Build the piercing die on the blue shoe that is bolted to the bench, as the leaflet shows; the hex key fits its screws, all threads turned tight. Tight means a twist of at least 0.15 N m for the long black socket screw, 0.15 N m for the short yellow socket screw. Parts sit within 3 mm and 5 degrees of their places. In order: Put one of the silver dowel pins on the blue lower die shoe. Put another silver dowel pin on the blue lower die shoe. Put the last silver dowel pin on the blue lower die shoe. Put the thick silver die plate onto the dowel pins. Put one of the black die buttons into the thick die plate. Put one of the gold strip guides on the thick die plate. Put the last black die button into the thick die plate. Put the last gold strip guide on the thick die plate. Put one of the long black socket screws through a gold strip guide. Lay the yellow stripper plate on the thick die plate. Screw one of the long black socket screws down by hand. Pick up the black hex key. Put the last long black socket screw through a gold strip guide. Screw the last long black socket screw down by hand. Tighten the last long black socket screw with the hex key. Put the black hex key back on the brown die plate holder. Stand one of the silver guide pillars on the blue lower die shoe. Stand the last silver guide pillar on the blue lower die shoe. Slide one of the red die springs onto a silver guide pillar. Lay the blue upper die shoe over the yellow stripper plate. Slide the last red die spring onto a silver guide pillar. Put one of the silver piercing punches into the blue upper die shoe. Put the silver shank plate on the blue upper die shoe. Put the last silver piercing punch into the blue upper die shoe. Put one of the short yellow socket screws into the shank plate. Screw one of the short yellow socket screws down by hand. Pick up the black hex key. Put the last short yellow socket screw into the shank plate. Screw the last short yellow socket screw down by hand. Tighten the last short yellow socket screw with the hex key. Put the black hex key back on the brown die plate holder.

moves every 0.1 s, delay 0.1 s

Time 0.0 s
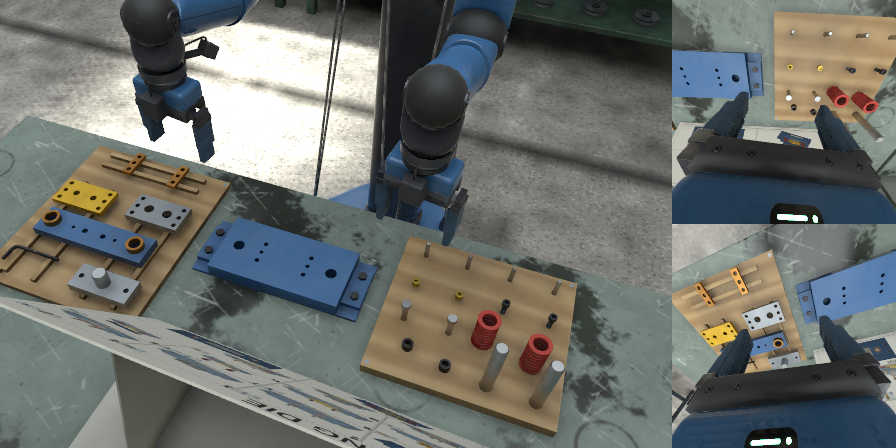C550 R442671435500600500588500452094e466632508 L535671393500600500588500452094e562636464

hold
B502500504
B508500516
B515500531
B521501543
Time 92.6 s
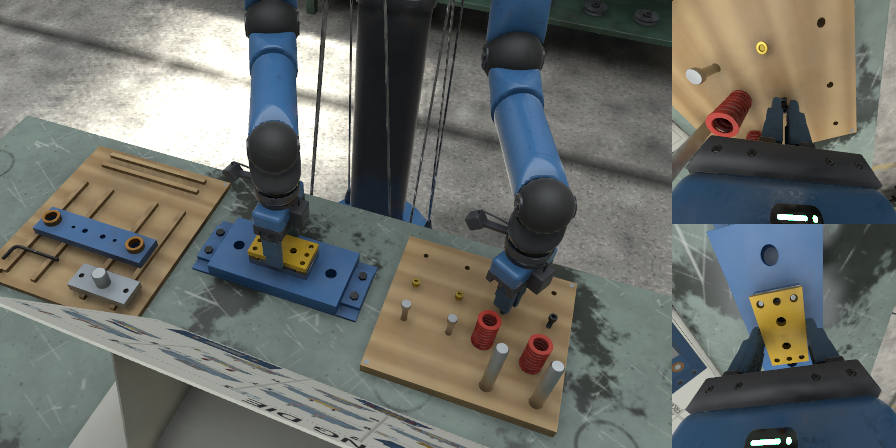C550 R483706409500600500535500594058e477645488 L575708384500600500578500563010e579645464

hold
R500500500500500500510 L500490500
R500499500 L499479500
R500498500 L496475501
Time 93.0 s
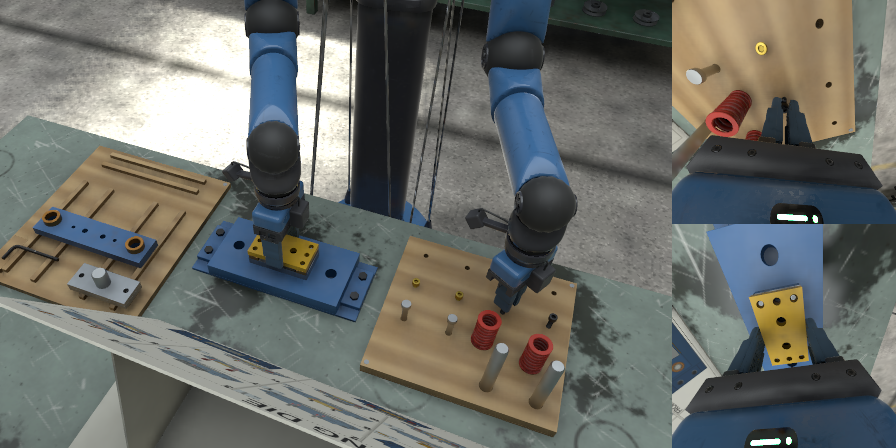C550 R483706409500600500535500594058e477646488 L575707384500600500578500563010e579645464

R500496501 L490476503500501500500
R500488501 L480483506500503500500
R499482501500501500460 L469491509500506501500
R494485500500506500460 L460495512500507501500
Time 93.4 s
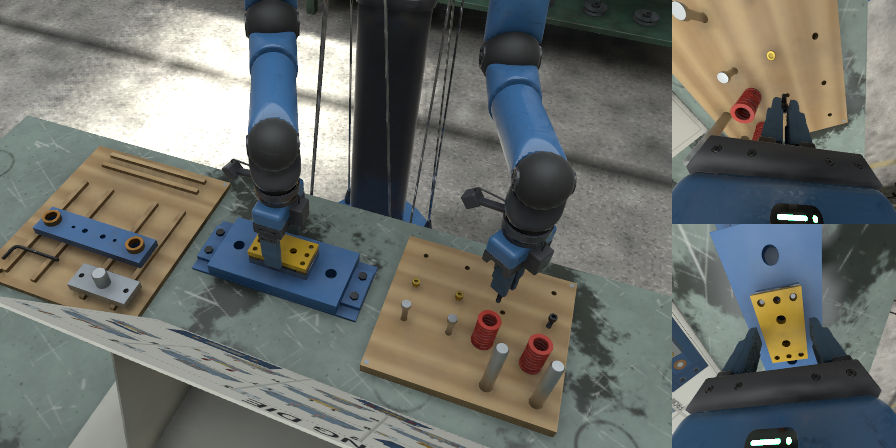C550 R483703409500600500535500594068e477646489 L571697385500600500579500561010e577645465

R486491501499511500460 L454495513500507500500
R476497501498519500500 L452495514500507500500
R467500501497527499462 L452494514501507500500
R462501501497532499500 L452494514501507500500
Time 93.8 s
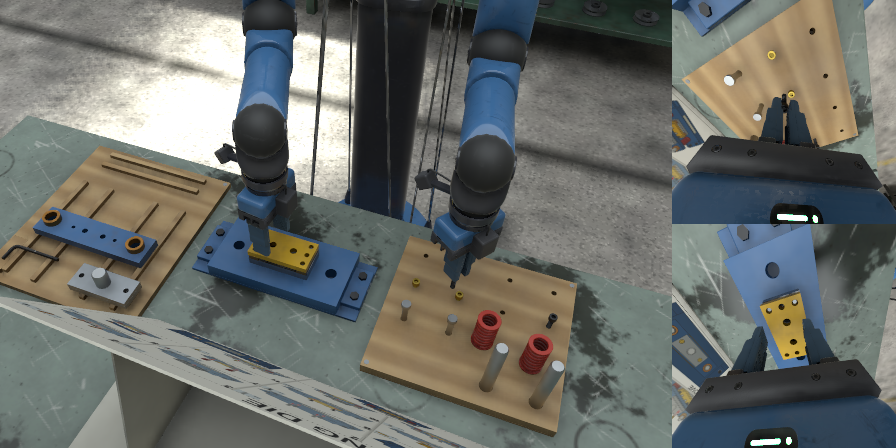C550 R477699409500600498551502586044e475646490 L551695391500600499585500552010e572646468

R460501502496533500500 L451494514500507501500
R460501502496534500500 L452495514500507501500
R459501501496534500500 L452494514500508501500
R459501501496534499500 L452494514500508501500
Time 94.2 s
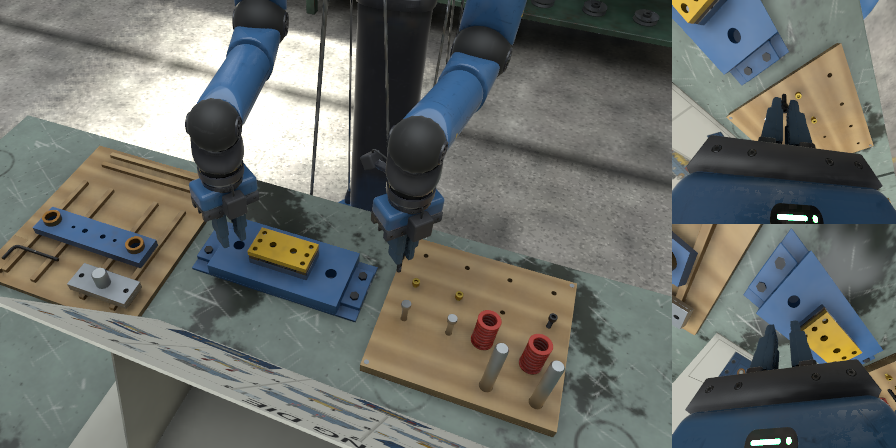C550 R460699409499600493586505550020e471647493 L529692397500600500590500543010e565645467

R459502502496534499500 L452495514500507500500
R459502502496533498500 L452496514500507500500
R459501501495533497500 L452497513500507501500
R459500501495533496500 L452499514500507501500
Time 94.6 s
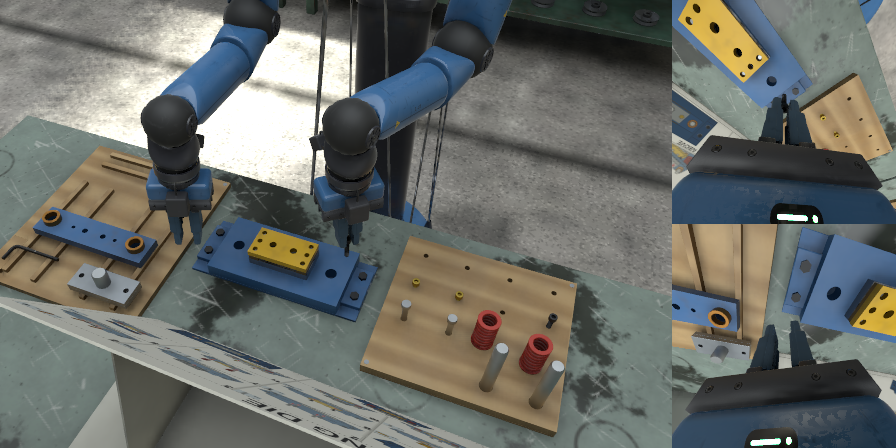C550 R441700410496599488600504500020e467647493 L508690403500600500595500532010e556642466

R459500501495533496500 L452500514500507500500
R459501501495534496500 L454501513500507500500
R459501501494534496500 L457501513500507501500
R459501501494533496500 L465500510500506501500
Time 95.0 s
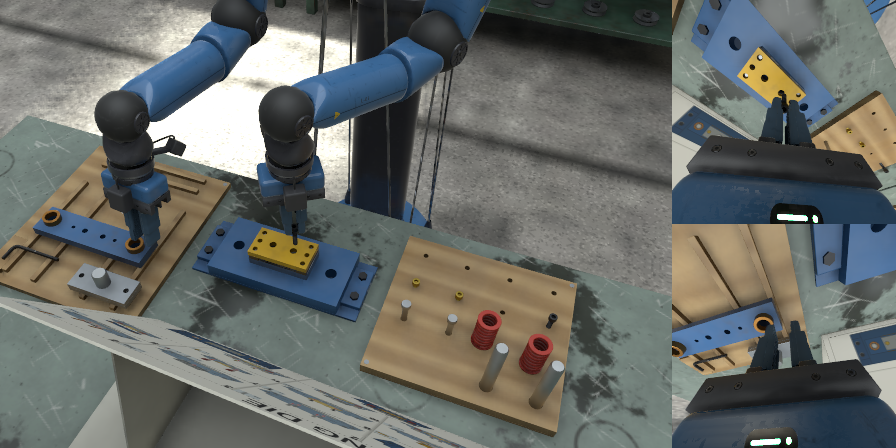C550 R423701410495598482586495450020e461646492 L487691409500600500598500521010e545637463

R459501502495533496500 L475500508500504500500
R459501502494533494500 L484500505
R459500501493532493500 L492500502500501501500
R458500501493532493500 L496500501
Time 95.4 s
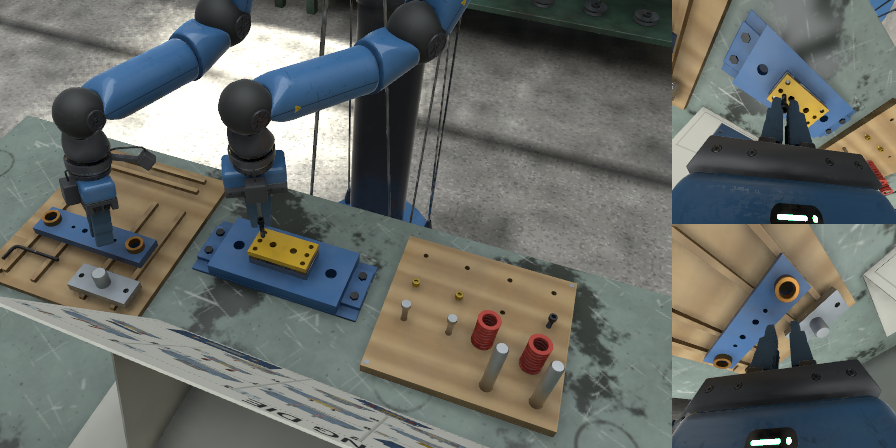C550 R404702411493597477550483415020e454644490 L474691412500600500599500515010e537633462

R458500501494533493500
R459501502494532493500
R460501502493531493500
R468500501494527494500
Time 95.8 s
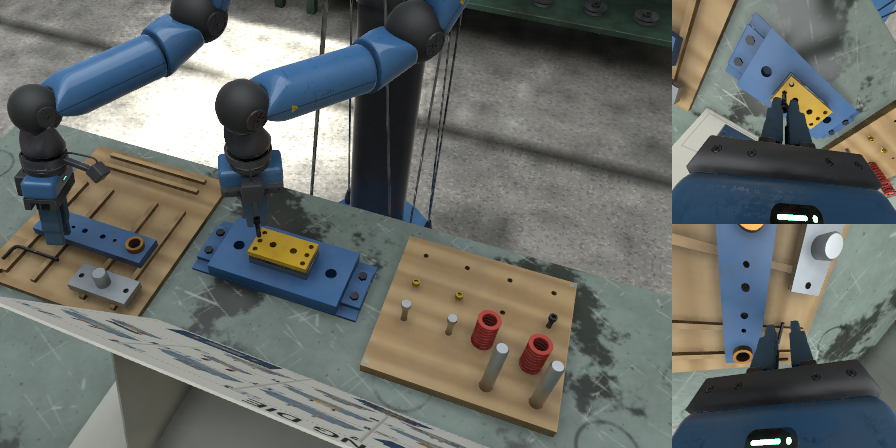C550 R385702411491595472500471404020e445639486 L473691412499600500599501515010e537632462

R476501501496521495500
R485507501497512497500
R492512501
R497511500500501501500
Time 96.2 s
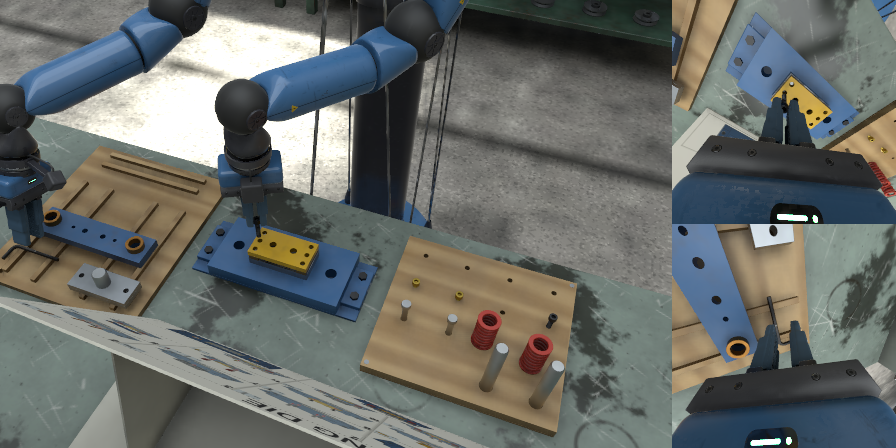C550 R374704411489594468468466412020e438636484 L473691412499600500599501515010e537632462

R499507500
R500504500500500500500
hold
R501500500
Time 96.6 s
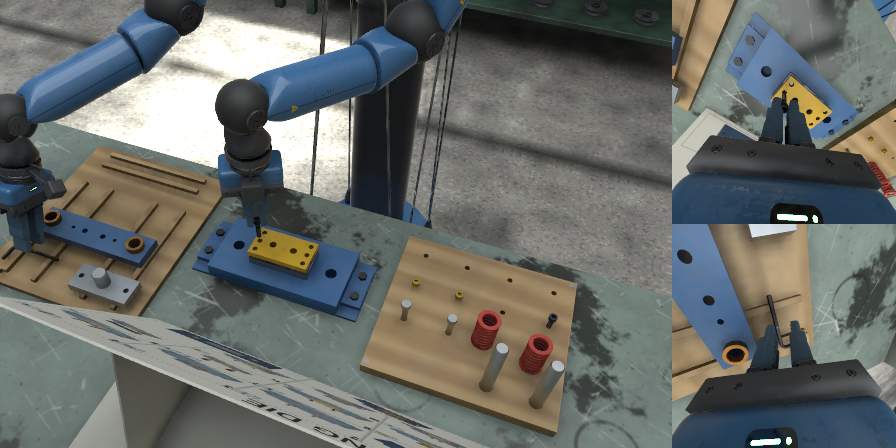C550 R373708411488594468467466412020e437635483 L473691412499600500599501515010e537632462

hold
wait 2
L500501501
L500503501
R500500501 L500504501
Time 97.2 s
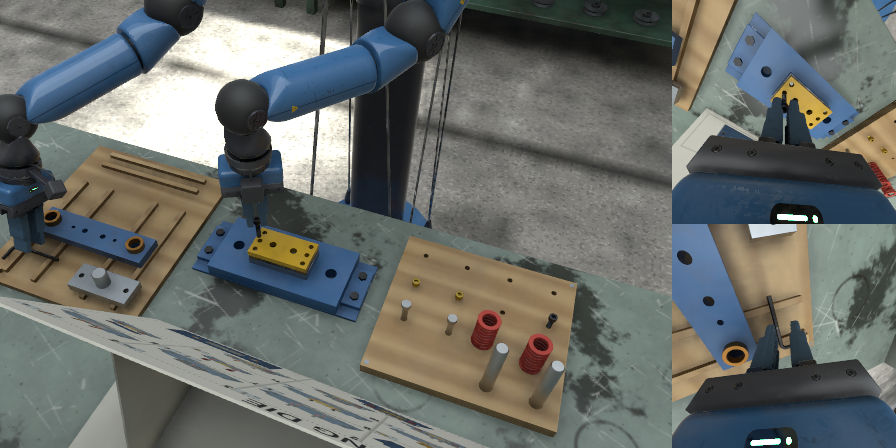C550 R373708411488594468467466412020e437635483 L473691413499600500599501515010e537632462

L500505500
L501505500
L501504500
L500505500
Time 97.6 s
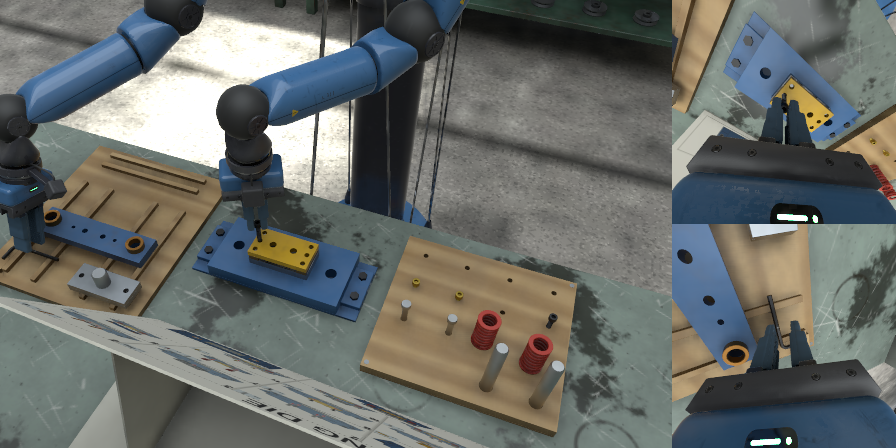C550 R373708411488594468467466412020e437635483 L473694413499600500599501515010e537633462

L500505500
L500504500
L500504501
L500505501
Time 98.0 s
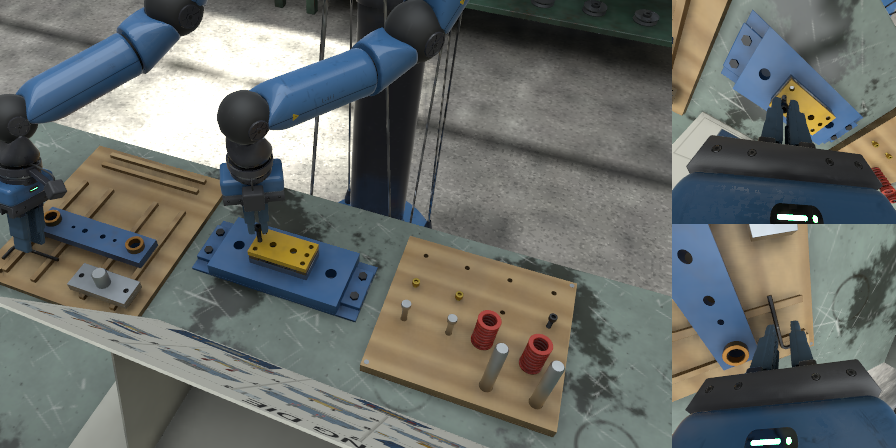C550 R373708411488594468467466412020e437635483 L473696413499600500599501515010e537632462

L500505500
L500504500
L500504500
L501505500
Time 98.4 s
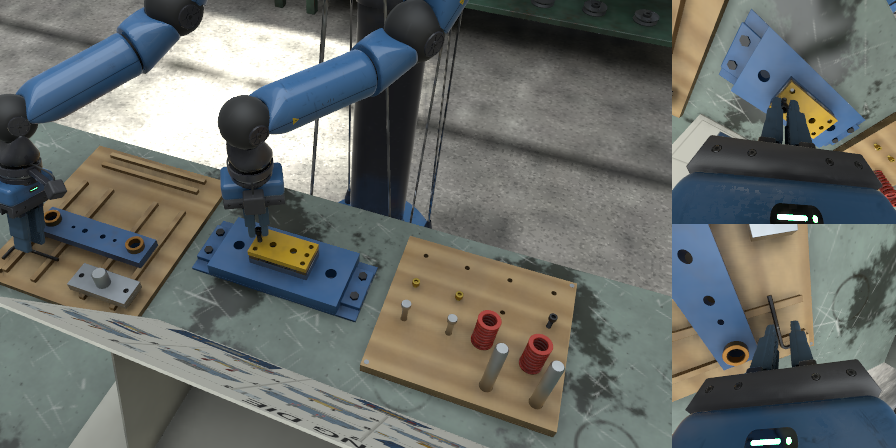C550 R373708411488594468467466412020e437635483 L473698413499600500599501515010e536632462

L500504500
L500504500
L500505500
L500505500
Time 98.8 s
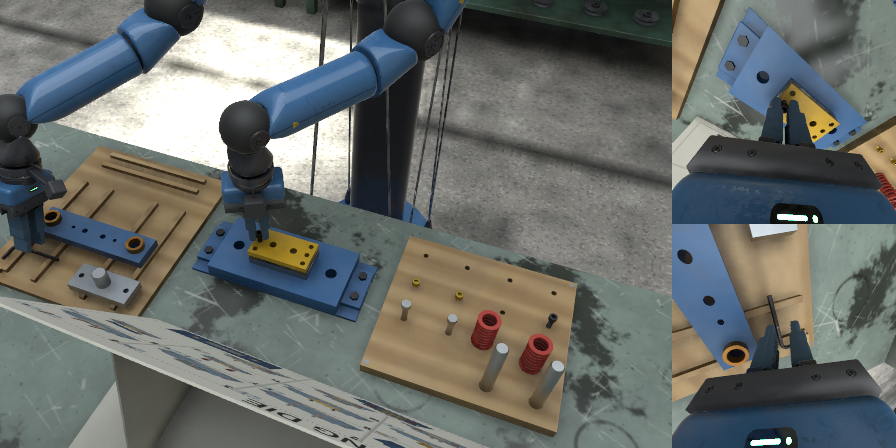C550 R373708411488594468467466412020e437635483 L473700413499600500599501515010e536632462

L500504500
L500504501
hold
hold
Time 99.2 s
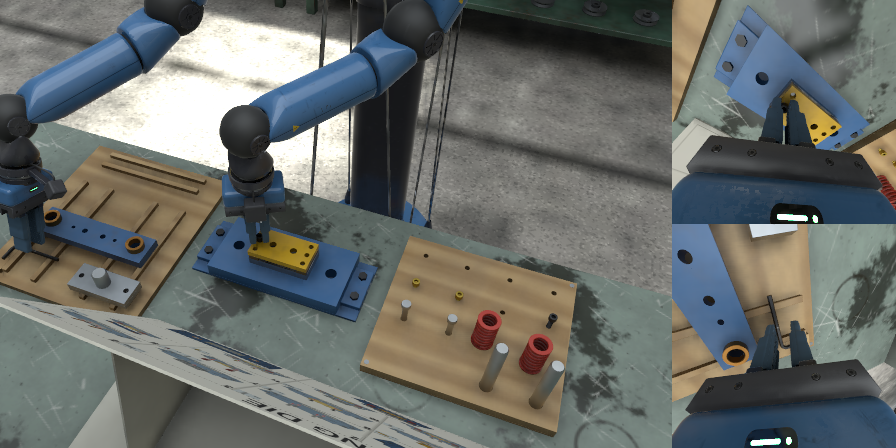C550 R373708411488594468467466412020e437635483 L473702413499600500599501515010e536632461

L500501501500508500500
L500500501500518500500
L500500501500532500500
L500500501500544500500
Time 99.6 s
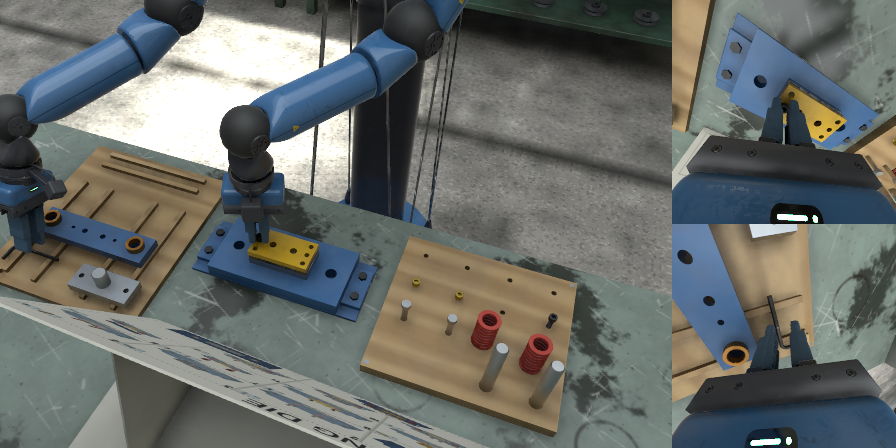C550 R373708411488594468467466412020e437635483 L473702413499600500600501495010e536632461

L500500501500548500500
L500500501500549500500
L500500501499550500500
L500500501499549500500
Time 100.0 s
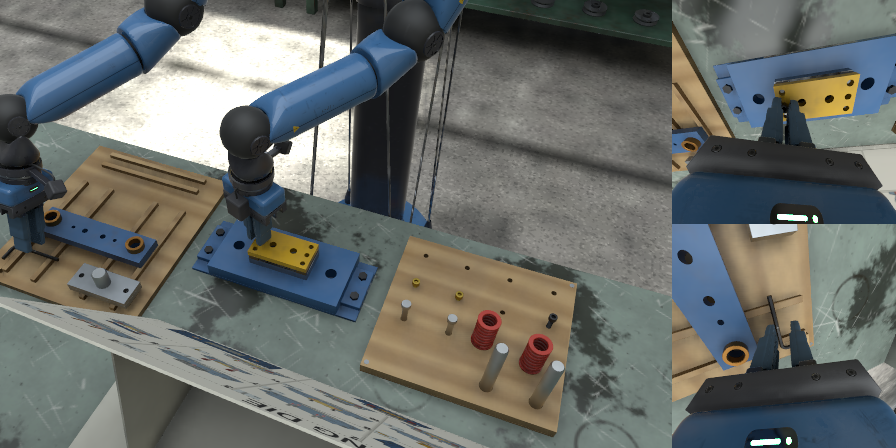C550 R373708411488594468467466412020e437635483 L473702413499600500570501429010e536632461

L500500501500549500500
L500500501500550500500
L500500501499550500500
L500500501499549500500
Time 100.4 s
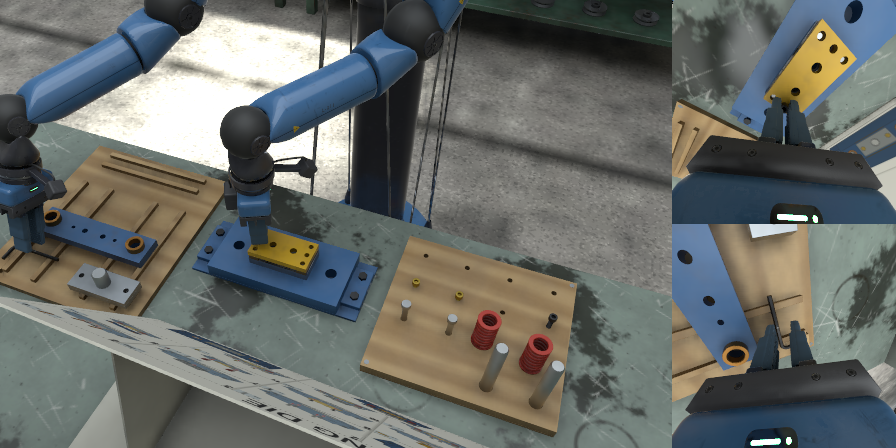C550 R373708411488594468467466412020e437635483 L473702413499600500502500400010e536632461

L500500501500549500500
L500500501500550500500
L500500501499550500500
L500500501499549500500
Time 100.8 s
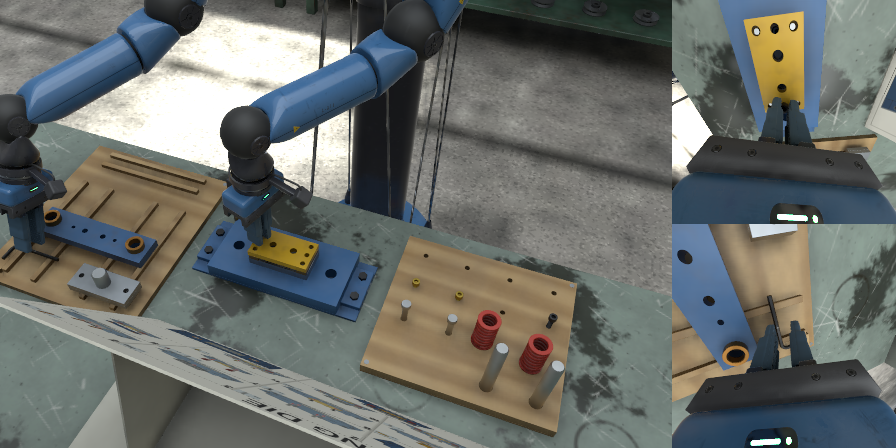C550 R373708411488594468467466412020e437635483 L473702412499600500425499434010e536632461

L500500501500549500500
L500500501500550500500
L500500501500550500500
L500500501500550500500
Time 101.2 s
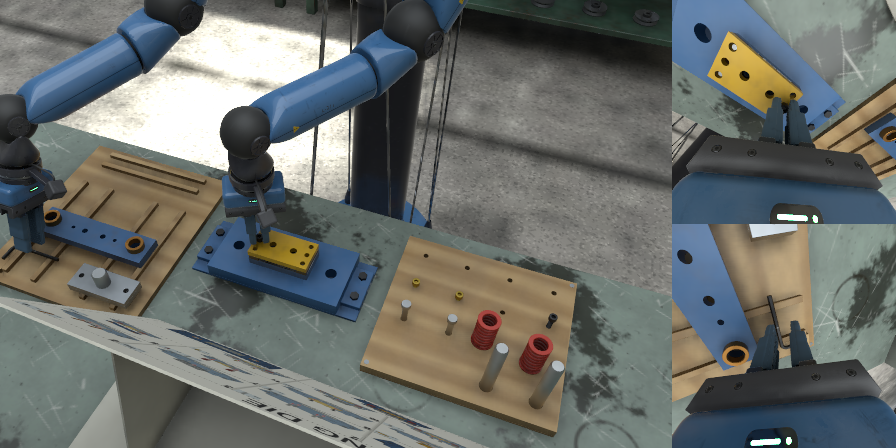C550 R373708411488594468467466412020e437635483 L473702412499600500400499494010e536632461

L500500501499549500500
L500500501499546500500
L500500501500528500500
L501500501500509500500
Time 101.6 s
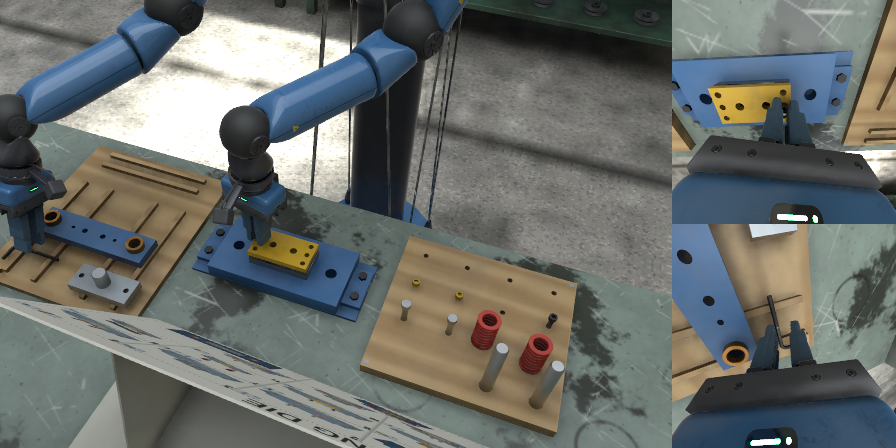C550 R373708411488594468467466412020e437635483 L473702412499600500420500559010e536632461

hold
hold
L500500501500500500510
hold
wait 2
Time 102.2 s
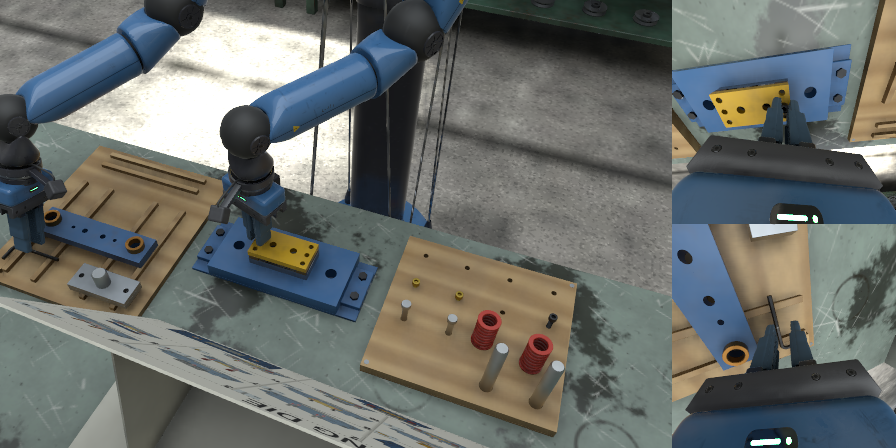C550 R373708411488594468467466412020e437635483 L473702412499600499422500562010e536632461

hold
hold
L501499500500487500500
L501499500501465500500
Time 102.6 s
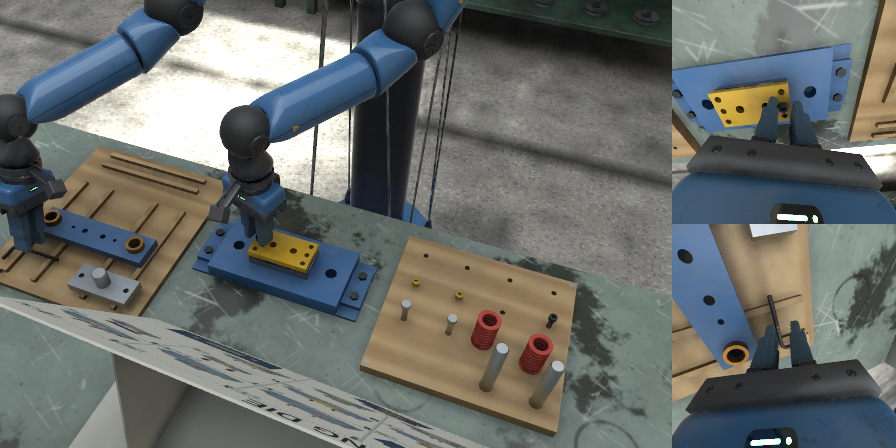C550 R373708411488594468467466412020e437635484 L473702413499600500420500560020e536632462

L500500500501451500500
L500500500500447500500
L500499500500447500500
L500499500500447500500
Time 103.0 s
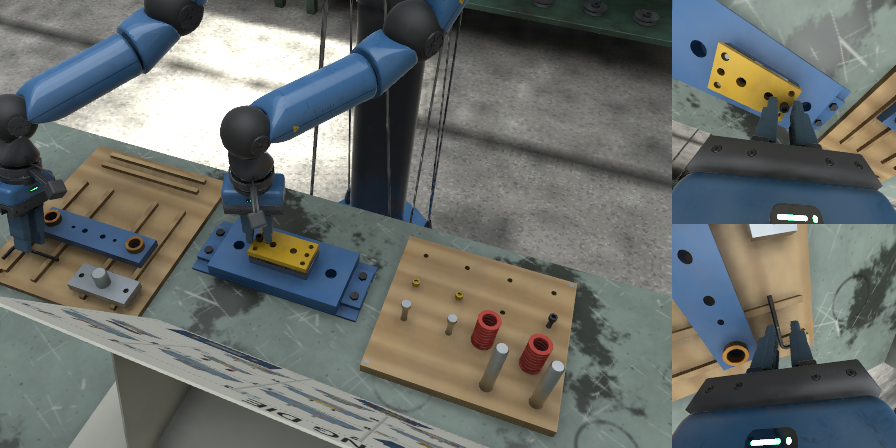C550 R373708411488594468467466412020e437635483 L473702413499600500400499491020e536632461

L500500500500446500500
L500500500501446500500
L500500500501446500500
L500499500500446500500
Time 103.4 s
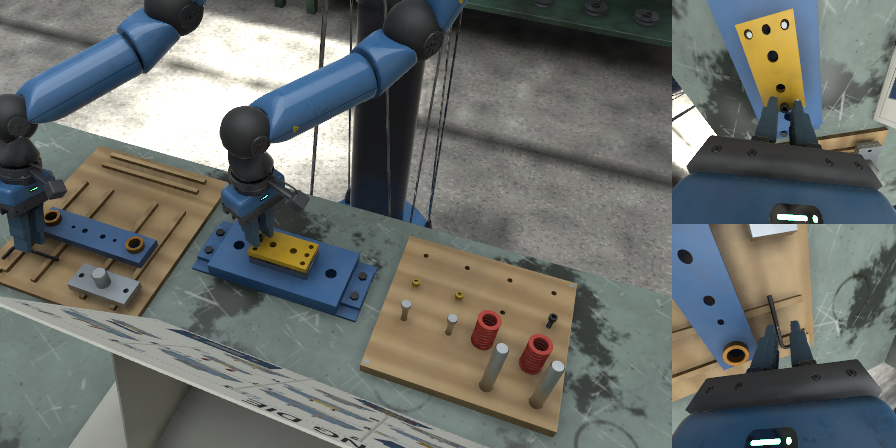C550 R373708411488594468467466412020e437635483 L473702413500600500439500421020e536632461

L500499501500446500500
L500500501500446500500
L500500500500446500500
L500500500501446500500
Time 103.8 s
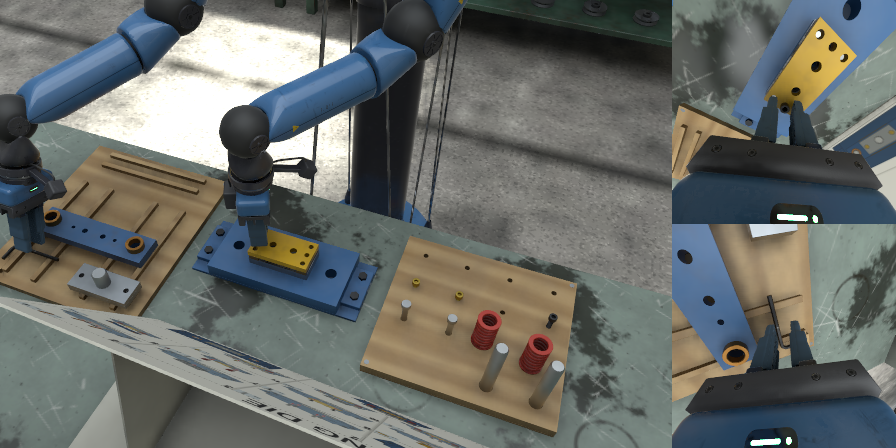C550 R373708411488594468467466412020e437635483 L473702413500600500518500402020e536632462

L501499500501446500500
L501499500500447500500
L500500500500447500500
L500500500500446500500
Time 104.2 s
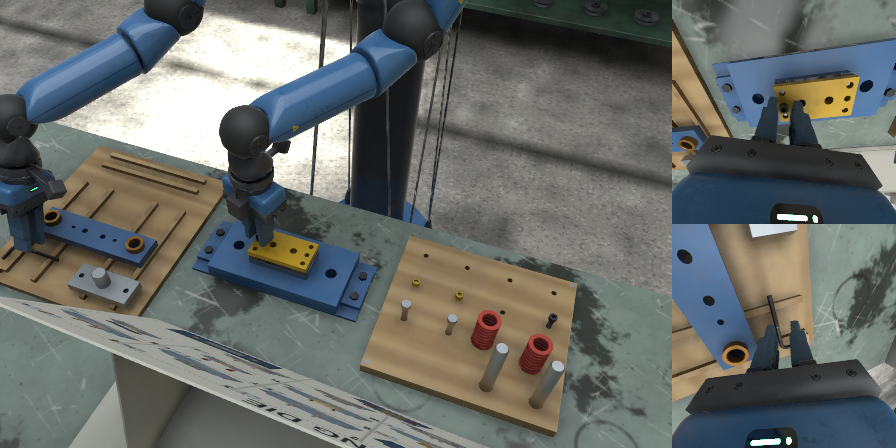C550 R373708411488594468467466412020e437635483 L473702413500600500584500446020e536632461

L500500500500446500500
L500500500500446501500
L500499500500446501500
L501499500501446500500
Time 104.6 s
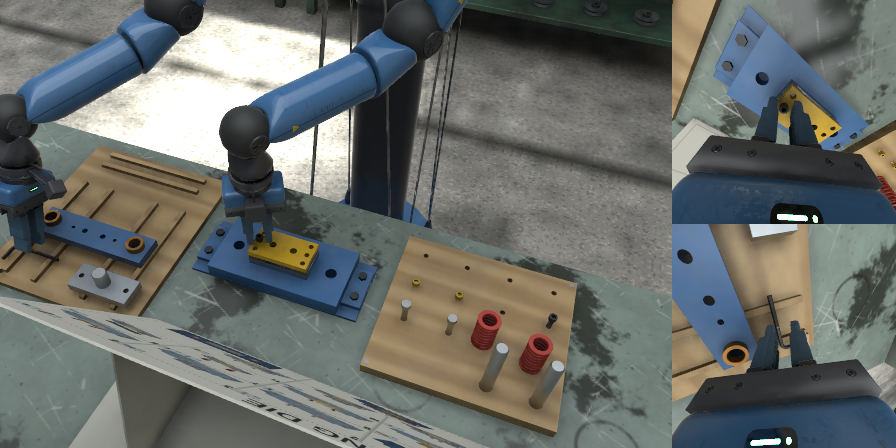C550 R373708411488594468467466412020e437635483 L473702413500600500597501526020e536632461

L500500500501446500500
L500500500500446500500
L500500501500446500500
L500500501500447500500
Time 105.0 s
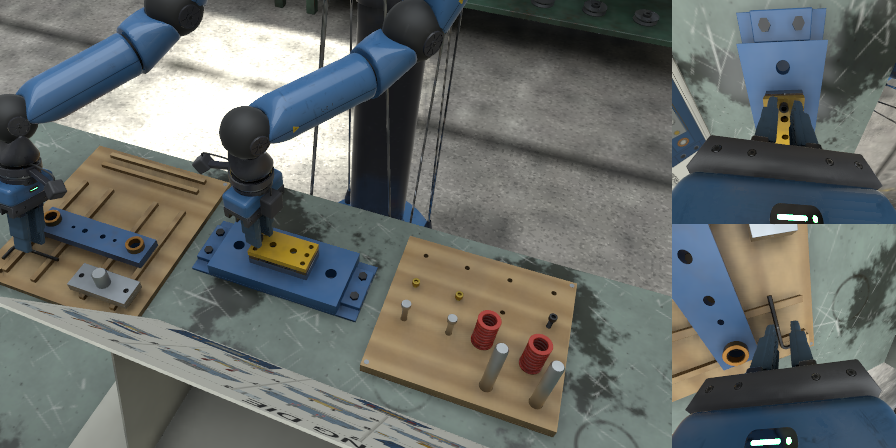C550 R373708411488594468467466412020e437635483 L473702413500600500546500589020e536632461

L500499500500447500500
L500499500500446500500
L500500500500458500500
L500500500500481500500
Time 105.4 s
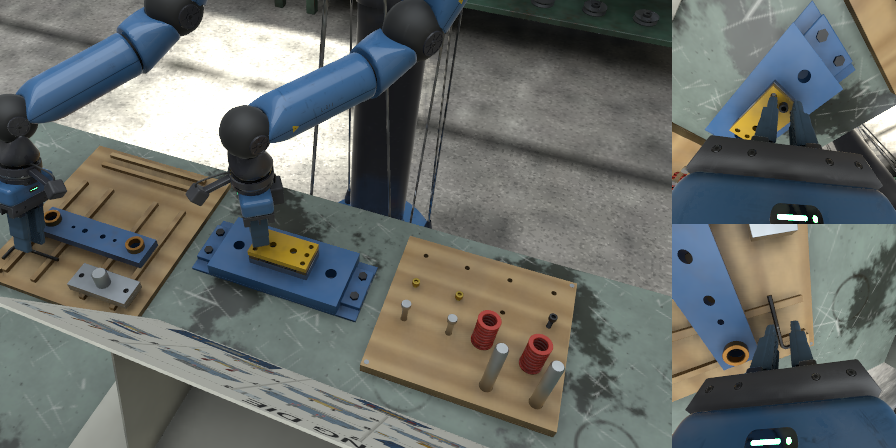C550 R373708411488594468467466412020e437635483 L473702413500600500468500595020e536632461

hold
hold
L500500501500500500479
hold
hold
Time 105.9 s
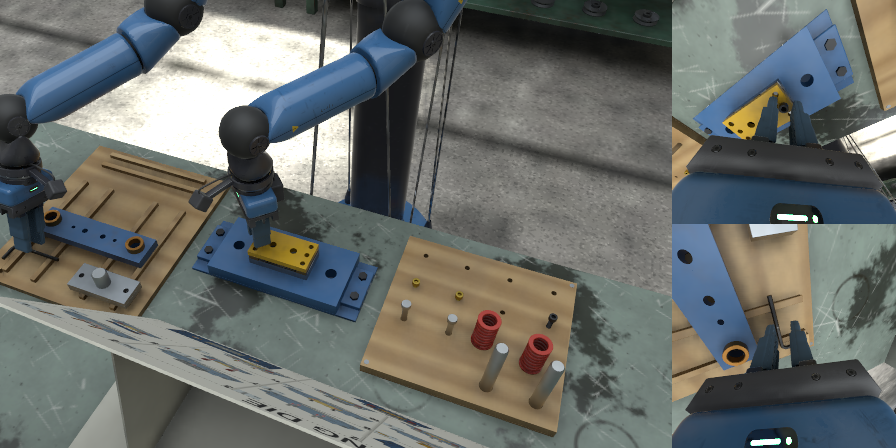C550 R373708411488594468467466412020e437635483 L473702413500600500459500591020e536632461

hold
L500499501
hold
L500499501500512500500
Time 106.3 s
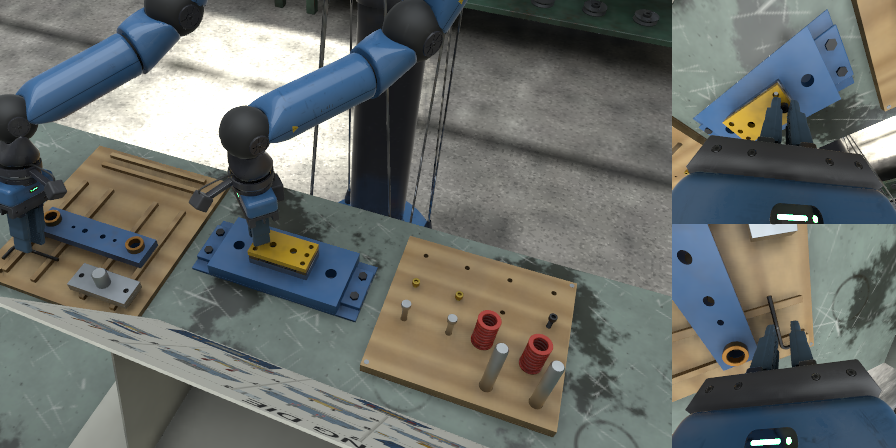C550 R373708411488594468467466412020e437635483 L473702413500600500459500591012e536632461

L500499501500534500500
L500499501500549500500
L500499501500554500500
L500499501500554500500
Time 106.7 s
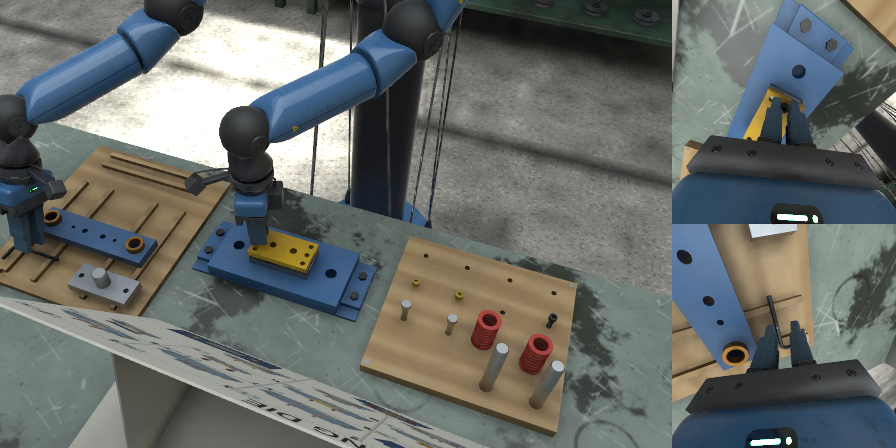C550 R373708411488594468467466412020e437635483 L473702413500600500513500599012e536632461

L500499501500554500500
L500499501500554500500
L500499501500554500500
L500499501500554500500
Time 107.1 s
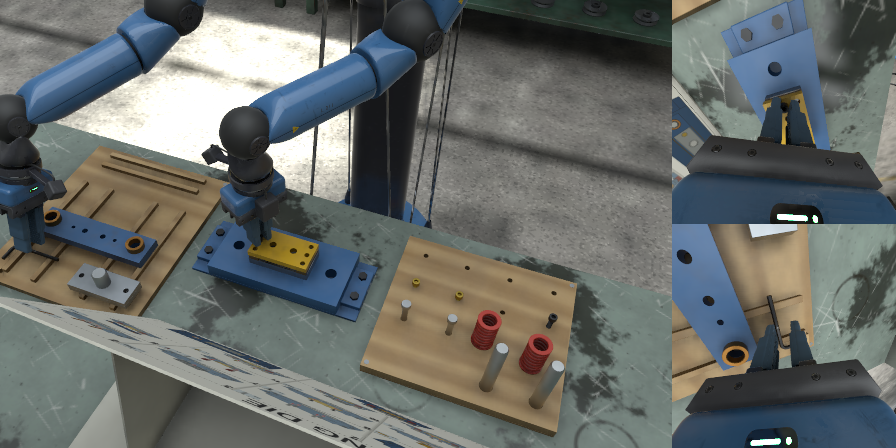C550 R373708411488594468467466412020e437635483 L473702413500600500582500557012e536632461

L500499501500554500500
L500499501500554500500
L500499501500554500500
L500499501499554500500
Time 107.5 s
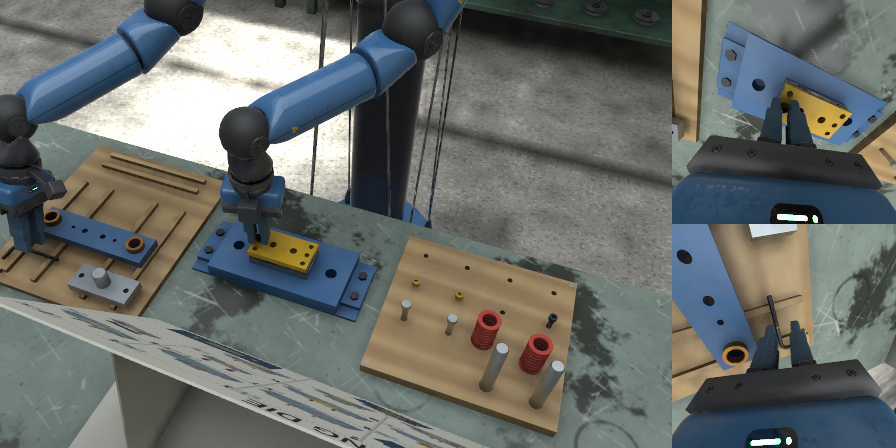C550 R373708411488594468467466412020e437635483 L473702413500600500598500478012e536632461

L500499501499553500500
L500499501500554500500
L500500501500554500500
L501499501500554500500
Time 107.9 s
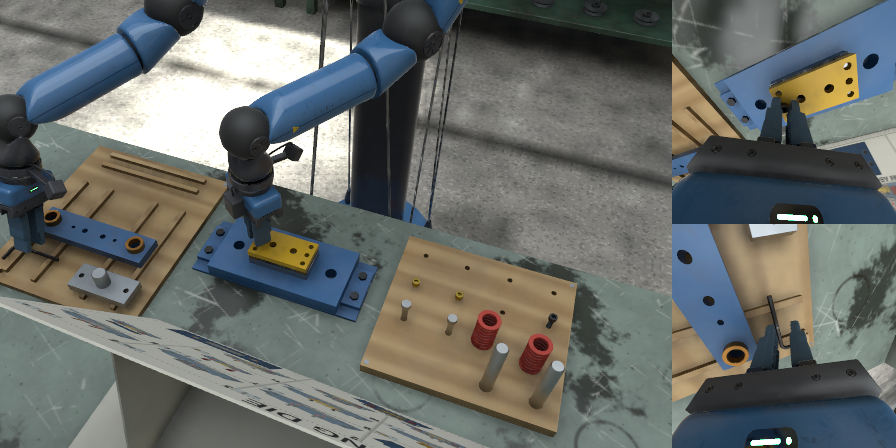C550 R373708411488594468467466412020e437635483 L473703413500600500550500413012e536632461

L501499501500554500500
L501499501499553500500
L500499501499553500500
L500499501500554500500
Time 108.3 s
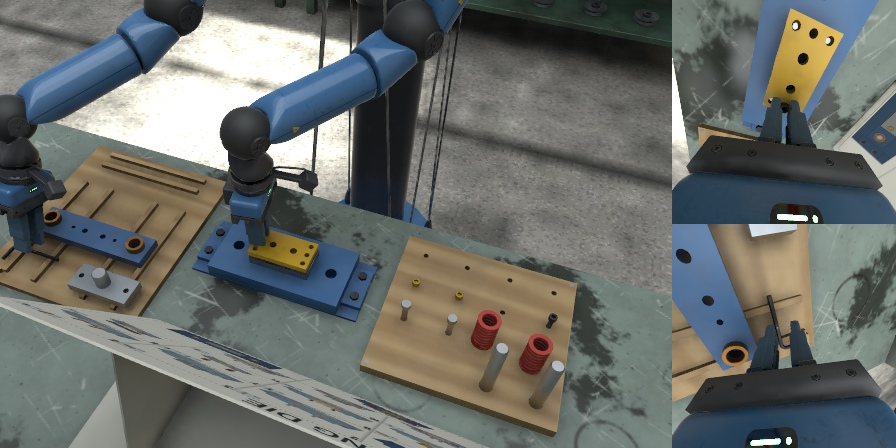C550 R373708411488594468467466412020e437635483 L473703413499600500470500405012e536632461

L500499501500554500500
L500500501499554500500
L500500501499554500500
L500500501500554500500
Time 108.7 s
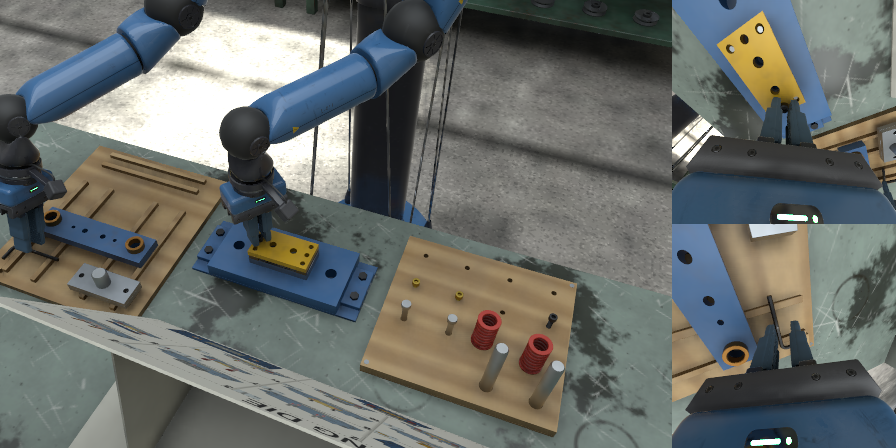C550 R373708411488594468467466412020e437635483 L473703413500600500409500458012e536632461

L500500501500554500500
L500500501500554500500
L500500501500554500500
L500500501500541500500
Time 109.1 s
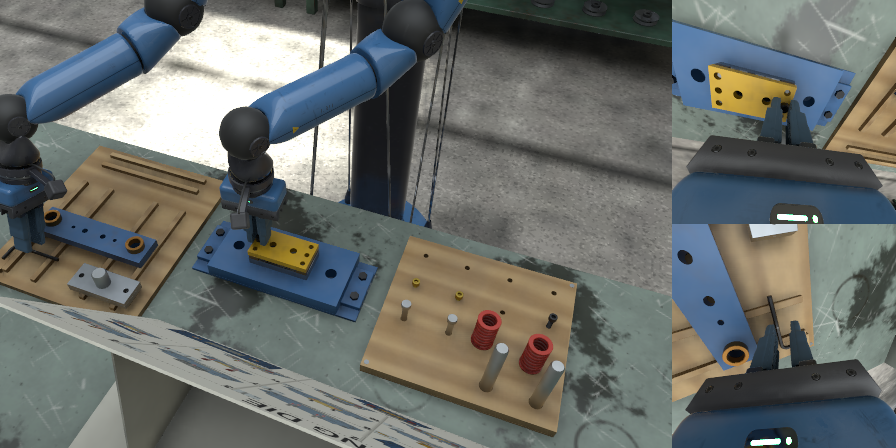C550 R373708411488594468467466412020e437635483 L473703413500600500408500538012e536632461

L500499501500519500500
L500499501500505500500
hold
hold
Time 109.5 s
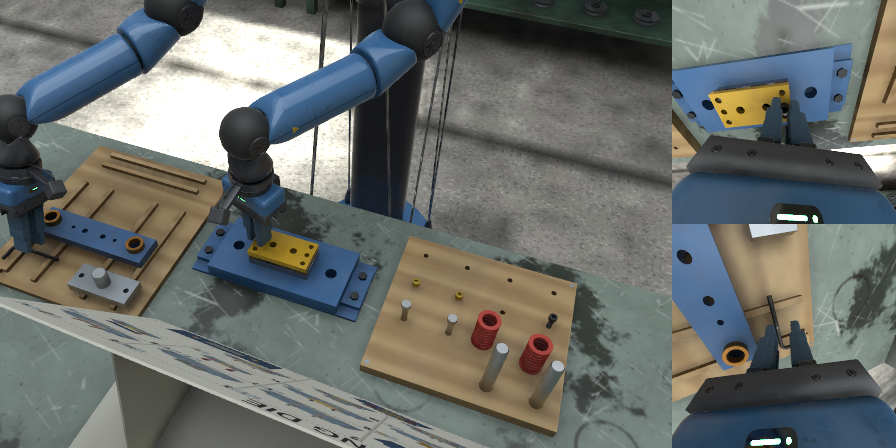C550 R373708411488594468467466412020e437635483 L473703413500600500422500562012e536632461

L500499501500500500510
L500499501500500500508
hold
hold
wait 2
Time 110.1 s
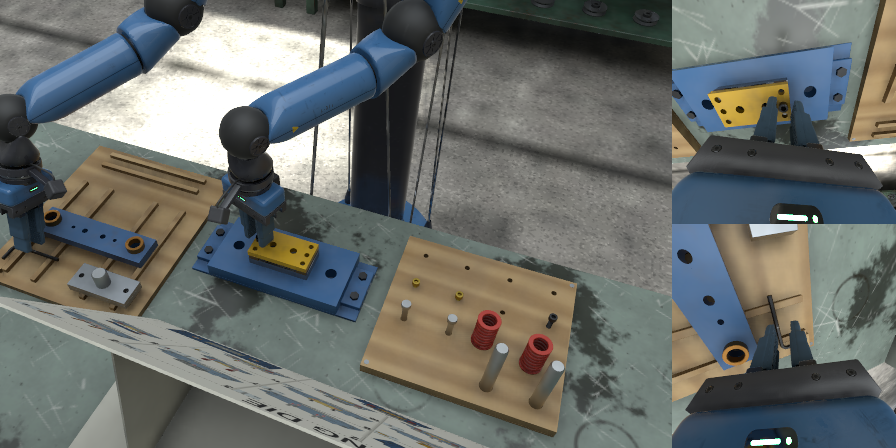C550 R373708411488594468467466412020e437635483 L473702413500600500422500562020e536632461

L501500499500487500500
L500500499500465500500
L500500500500451500500
L500500501500447500500
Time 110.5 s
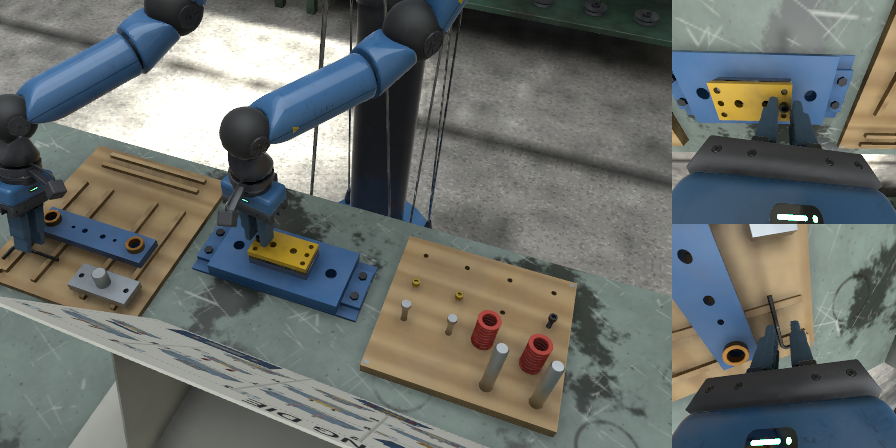C550 R373708411488594468467466412020e437635483 L473703413500600500409500541020e536632461

L500500501500446500500
L500499500500446500500
L500499500500446500500
L501500500500446500500
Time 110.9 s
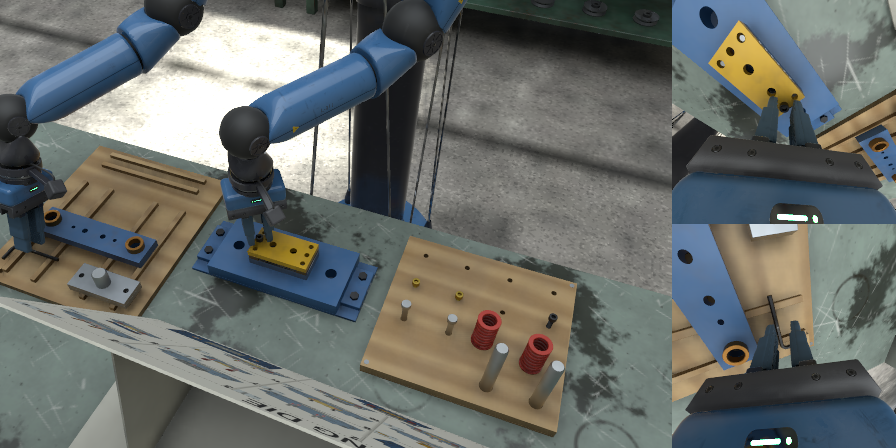C550 R373708411488594468467466412020e437635483 L473703413500600500408500461020e536632461

L501500500501446500500
L500499500501447500500
L500499500500446500500
L500500500500446500500
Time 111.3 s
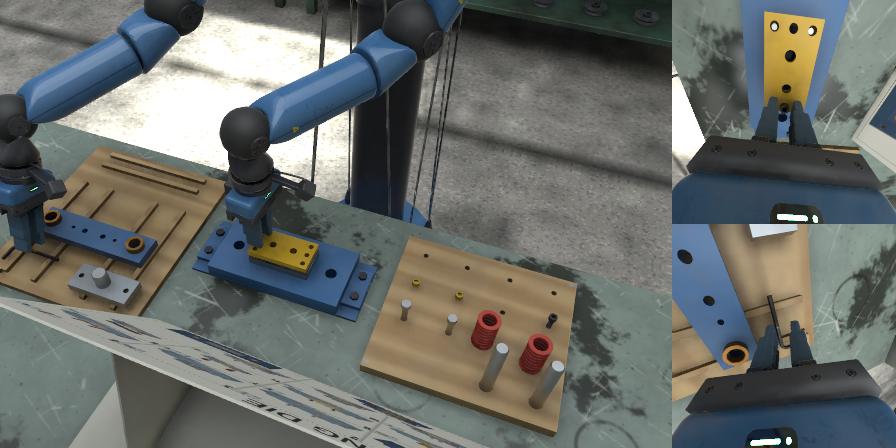C550 R373708411488594468467466412020e437635483 L473703413500600500466500406020e536632461

L500500500500446500500
L500499500500446500500
L500500501500447500500
L500500501500446500500
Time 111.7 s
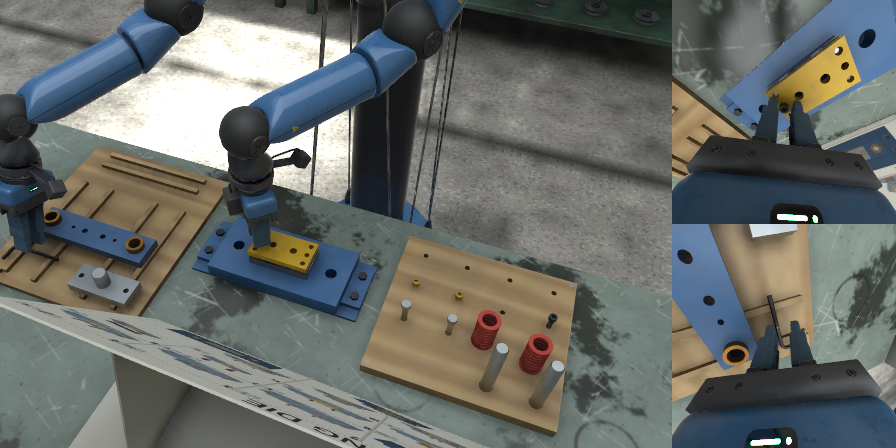C550 R373708411488594468467466412020e437635483 L473702413500600500547500412020e536632461

L500500500501446501500
L500499500501446501500
L501500500500446500500
L500500500500447500500
